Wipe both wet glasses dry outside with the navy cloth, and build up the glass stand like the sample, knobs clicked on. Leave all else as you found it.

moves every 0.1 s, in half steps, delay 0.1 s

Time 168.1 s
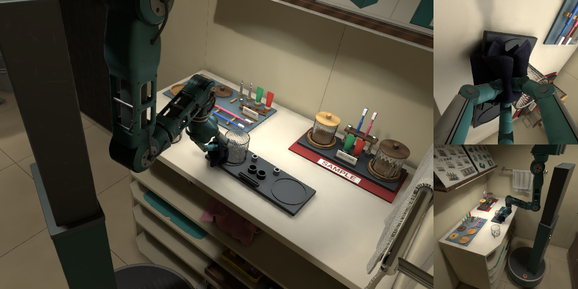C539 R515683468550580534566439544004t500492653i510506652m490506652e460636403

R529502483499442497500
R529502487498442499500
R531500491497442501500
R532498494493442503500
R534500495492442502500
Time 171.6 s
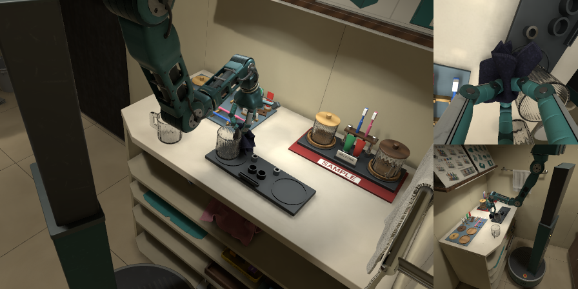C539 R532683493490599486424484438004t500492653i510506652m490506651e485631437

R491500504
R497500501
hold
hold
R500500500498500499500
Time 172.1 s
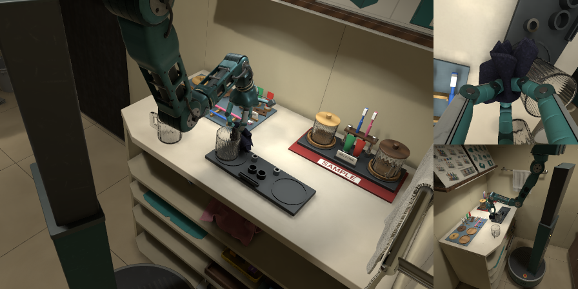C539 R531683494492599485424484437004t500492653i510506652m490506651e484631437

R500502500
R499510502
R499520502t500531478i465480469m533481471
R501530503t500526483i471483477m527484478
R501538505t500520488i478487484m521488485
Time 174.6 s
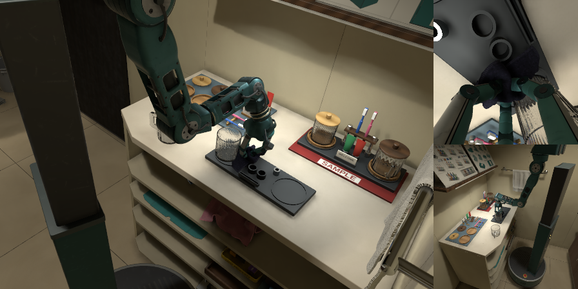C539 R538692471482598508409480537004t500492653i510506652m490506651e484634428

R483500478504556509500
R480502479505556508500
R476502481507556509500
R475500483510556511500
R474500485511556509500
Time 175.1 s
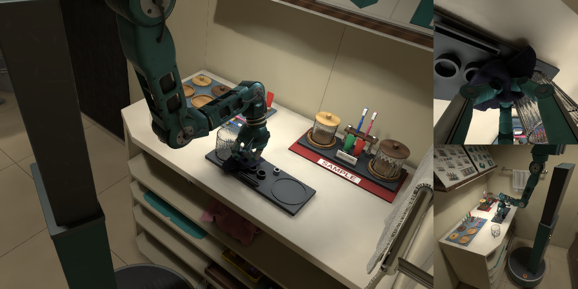C539 R533692466482596523440471575004t500492653i510506652m490506651e481635424

R472500488511556509500
R472500492512556507500
R472500497513558505500
R469502498514558504500
R469500500512556503500
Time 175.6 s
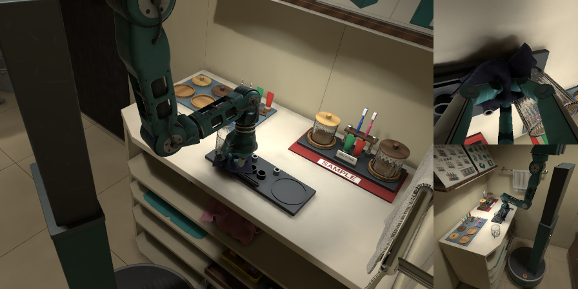C539 R526692465494591541486459590004t500492653i510506652m490506651e474637418

R470500503511556502500
R472500509509558501500
R472502511510558499500
R473502514508558498500t500532476
R474500517505558499500
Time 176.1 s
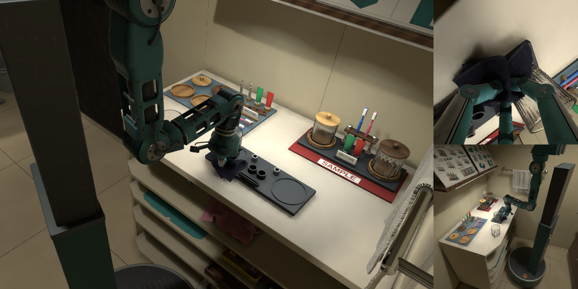C539 R519692466515588546526452584004t500492653i510506652m490506651e467637412

R476500521503558499500
R479500523503558499500
R481500524502558501500
R485500526501558503500
R487500529498560503500
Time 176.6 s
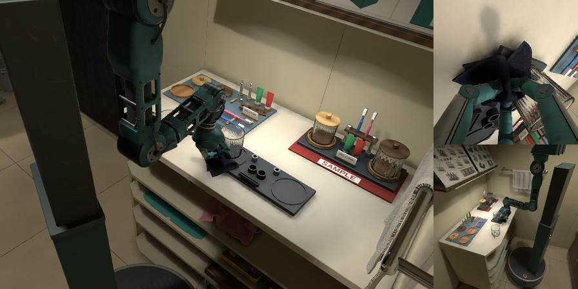C539 R513692472538587532567450556004t500492653i510506652m490506651e465637410

R490500532498560503500
R493500531499558506500
R496500530499558509500
R500500531499558509500
R503500530498558511500
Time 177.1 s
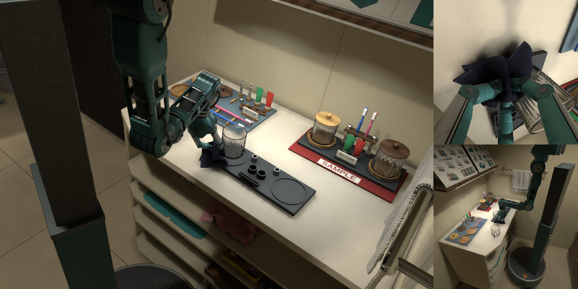C539 R512692480544589508588455515004t500491653i510506652m490506651e471637420

R506500529500558512500
R510498530502558513500
R514498527503556514500
R515498525505556515500
R518500525506556513500
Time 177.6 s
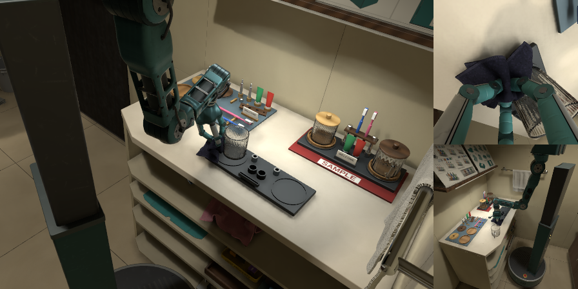C539 R514692486534593490589465473004t500491653i510505652m490506651e476635429

R522500522506556513500
R521500520507556511500
R525500517508558510500
R526500515509558508500
R527500514509556505500
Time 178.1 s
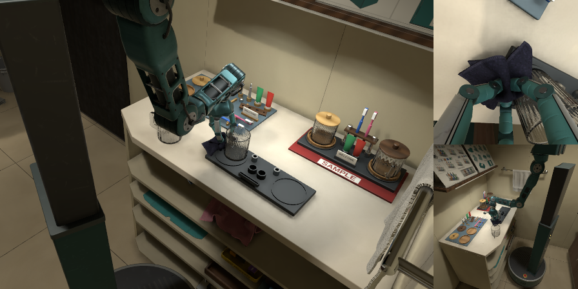C539 R519692492515597482563477426004t500491653i509505652m490506651e483632435

R527500509507556504500
R529500506506558501500
R530500504504558500500
R529500501503558499500
R532498498503558499500
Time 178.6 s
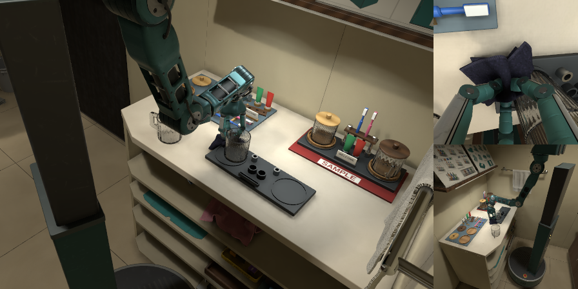C539 R526692493503598482518482403004t500491653i509505652m490505651e486632436

R529500494503558499500
R527500493500558500500
R528500489500558500500
R529500487500556500500
R527500481502554501500
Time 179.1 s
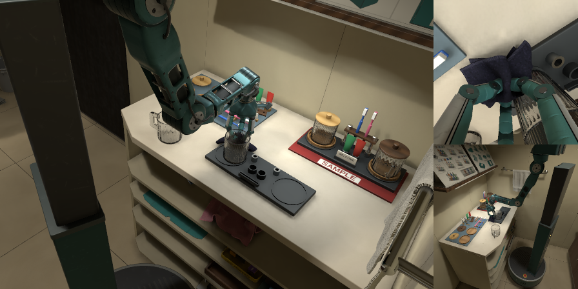C539 R533692492495598483472482406004t500491653i509505652m491505651e487631435

R528500480503546502500
R531500479504530505500
R530502481506512506500
R526508483504504505500
R516514489503500502500
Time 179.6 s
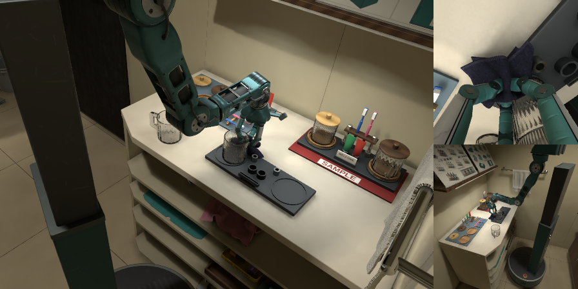C539 R540693487487599489448484416004t500491653i509505652m491505651e490631434

R508516495502500501500t500532477i466480469m533481471
R501514498t500527483i472484478m527484479
R498508499t500521488i478487485m520488486
R498504499t500520488i479488485
Rt500524485i475486481m523486482
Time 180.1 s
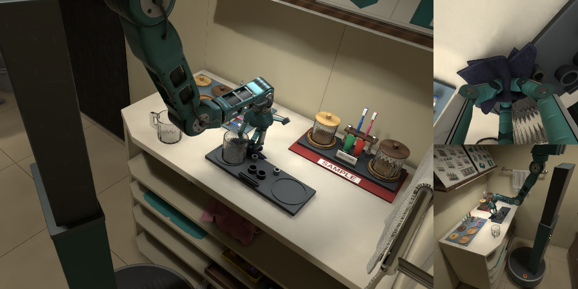C539 R542695486486599490447484416004t500491654i510506652m490506651e491631434

Rt500527483i472484478m527484479
R500504500t500531479i467481472m531482473
R504504500t500533476i465480467m534480469
R512502503501498498500
R523502500504494498500
R534498495506490494500
R543490486509488489500
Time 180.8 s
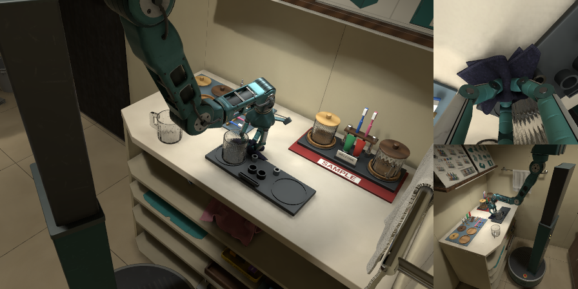C539 R545695486487599492450486415004t500491653i509505652m491505651e493630434

R549478476511488486500
R557464467508494486500
R566452465505504487500
R577448469502514492500
R583452471501520498500
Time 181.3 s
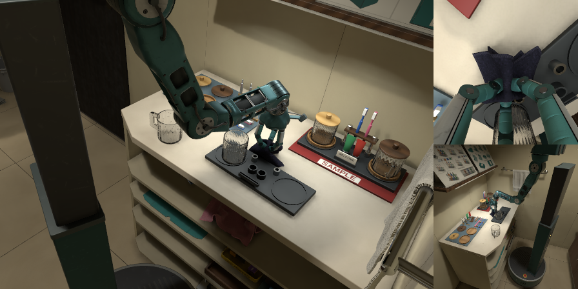C539 R560687479499600498452498412004t500491653i509505652m491505651e497629430

R587458468500524500500
R588466462501524498500
R586476454501524498500
R584484446501522498500
R580490441500522500500
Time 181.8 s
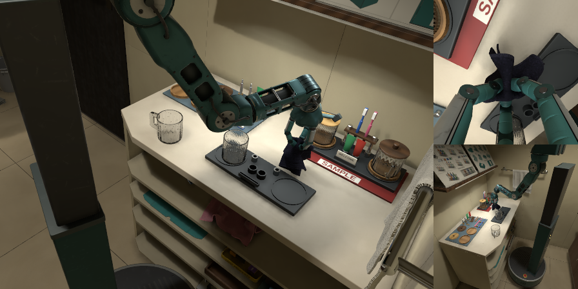C539 R583678469499600499435499424004t500491653i509505652m491505651e512622430

R577496434500520500500
R571498428499520497500
R563500421499518497500
R555500416501516498500
R547498409501516498500
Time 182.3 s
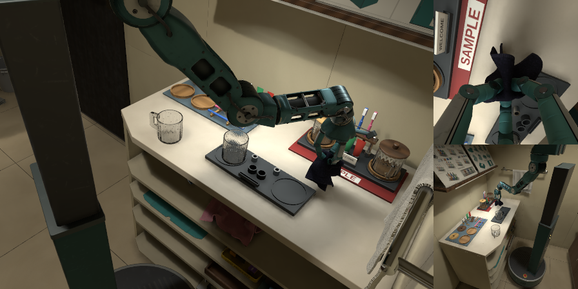C539 R601678451499600500423499436004t500491653i509505652m491505651e525614424

R536498405499516497500
R522500401498514499500
R509500400500512500500
R494502401500510500500
R479504403500508500500
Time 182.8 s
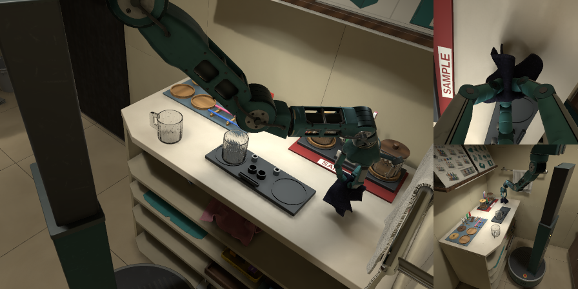C539 R608677425500600500416500446004t500491653i509505652m491505651e527613413

R471516413498506499500
R470544433
R475570460
R489576484
R498570496
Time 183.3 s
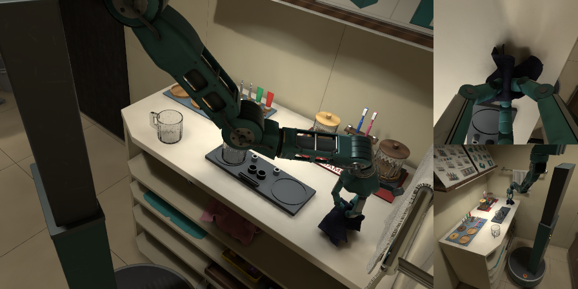C539 R601688408500600500414500449004t500491653i509505652m491505651e522617406

R502552501
R500534500
R500520500
R500512500
hold
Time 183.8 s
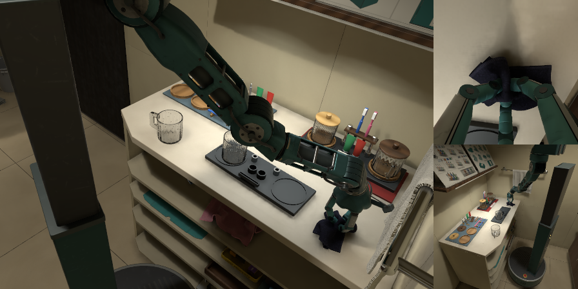C539 R601698408500600500414500449004t500491653i509505652m491505651e527612406

hold
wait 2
Rt500530479i468481471m531482473
R500498500t500505493i489494490m510494491
Rt500469501i524514502m475514502
R500498500t500455500i542524501m458524501
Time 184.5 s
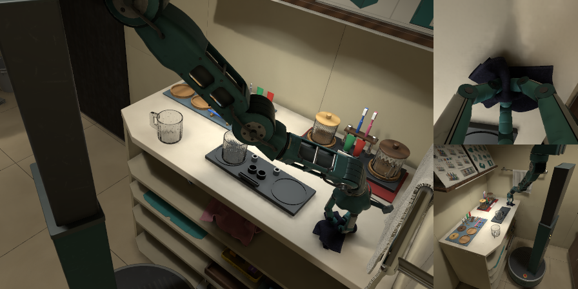C539 R601699408500600500414500449010t500486652i511507650m489506650e527612406

R499498502t500455501i547527501m453527501
R500496500t500472498i529517499m471517499
R500496500i511506498m489506499
Rt500496499m499500500
R498498499502500501500i499499500
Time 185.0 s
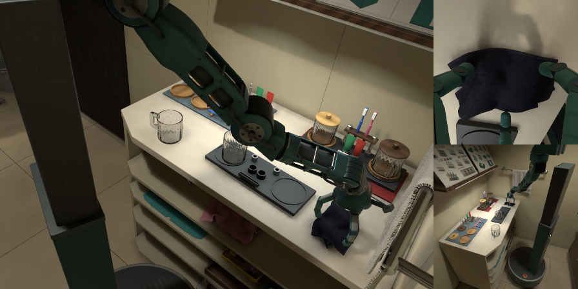C539 R601698408500600499414500449106t500439652i553531652m447531652e526613406

hold
R500496500
hold
R499498502
R500498500
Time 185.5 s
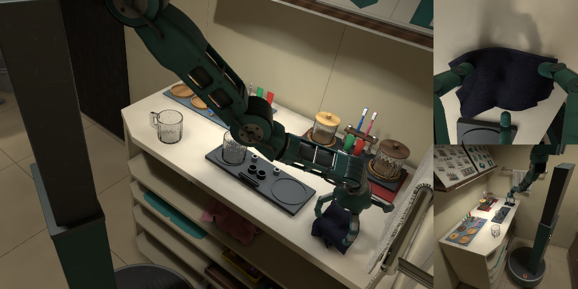C539 R601697408500600500414500449105t500440652i552530652m447530652e526613406

R500496500
hold
R500498500
R500496500
R500494500
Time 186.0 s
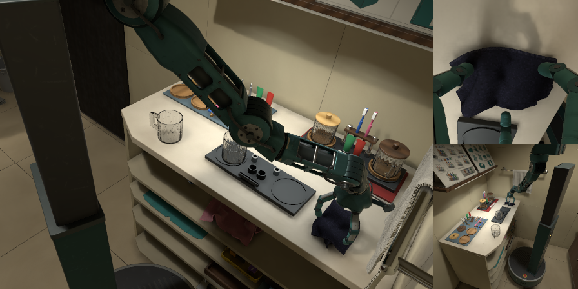C539 R601696408500600500414500449105t500440652i552530652m447530652e525614406

R500490500
R500480500
R500470500
R500460500
R500450500
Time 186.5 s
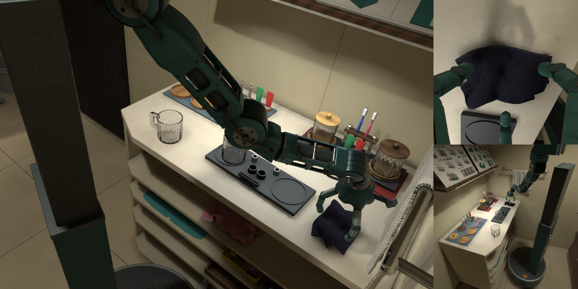C539 R601690408500600500414500449105t500440652i552530652m447530652e522616406

R500446500
R497450501
R499462502
R500474500
R500488500
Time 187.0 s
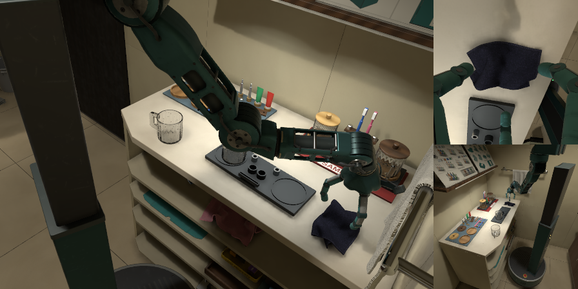C539 R601679408500600500414500449105t500440652i552530652m447530652e520618406

hold
hold
R495498504i499499500m501499500
R488496512i499500500
R468490530500498500500
R448486548500494500500
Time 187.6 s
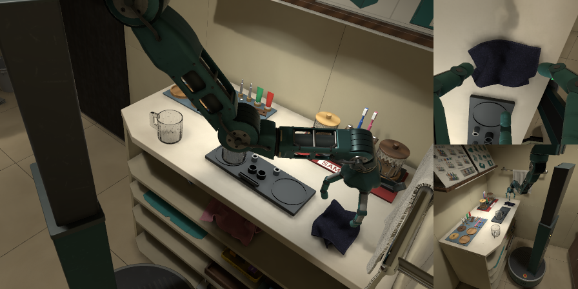C539 R599678409500600500414500449104t500440652i552530652m448530652e517621408

R427482568500490500500
R411482582500486500500
R404484589500482500500
R404486589500480500500
R405488588499478502500
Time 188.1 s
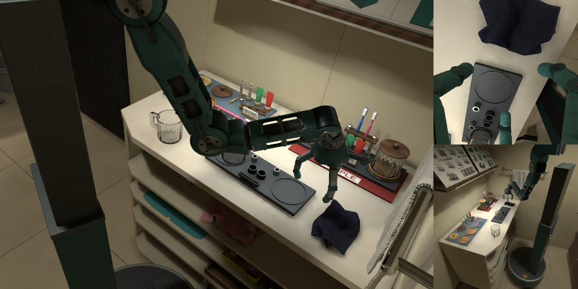C539 R579674429501600500420501439104t500440652i552530652m448530652e498631415

R405490588501476503500
R407492589502474501500
R407494589502474501500
R404494589501472503500
R404496589501472503500
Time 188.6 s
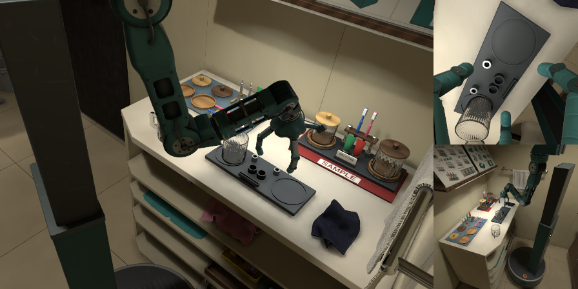C539 R554671452501600500436500423104t500440652i552530652m448530652e482635418

R405500588500472500500
R409504585500472500500
R419506577502474501500
R433510565502480501500
R455512543502486501500
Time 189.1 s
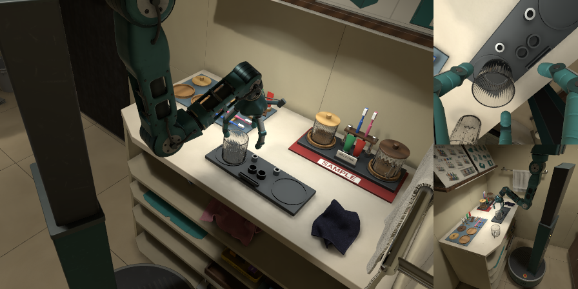C539 R531672473501600499456500410104t500440652i552530652m448530652e474636419

R473512526502492501500
R488510512502496501500
R495508504
hold
hold
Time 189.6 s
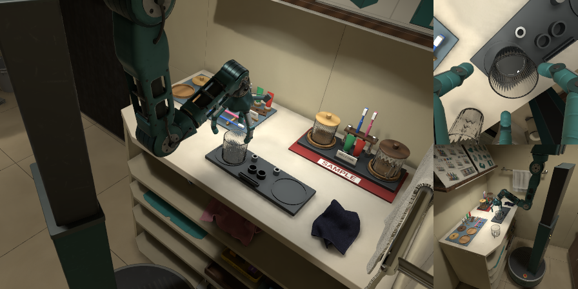C539 R526674479501600500461500408104t500440652i552530652m448530652e473637419

hold
R507502492
R511508486501498503500
R512526484
R509544489
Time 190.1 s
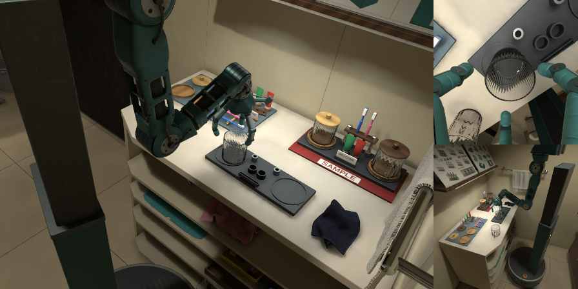C539 R528677476500600500462500407104t500440652i552530652m448530652e473637418

R504550493
R501542498
R500530500
R500520500
hold
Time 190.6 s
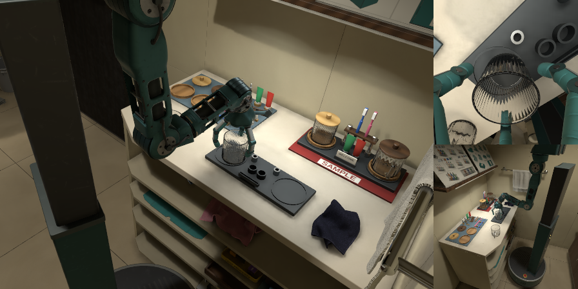C539 R528686476499600500462500407104t500440652i552530652m448530652e472637417

R500502500
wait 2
Rt500505500i495497500m505497500
hold
Ri495497500m505497500
Rt500502500i495497500m505497500
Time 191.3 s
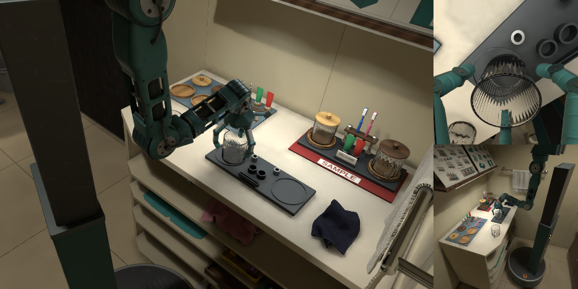C539 R528687476500600500462500407095t500444652i548528652m452528652e472637417

Ri495497500m505497500
Rt500502500i495497500
Rt500505500i496497500m504497500
Rt500505500i496498500m504498500
Rt500505500i496498500m504498500
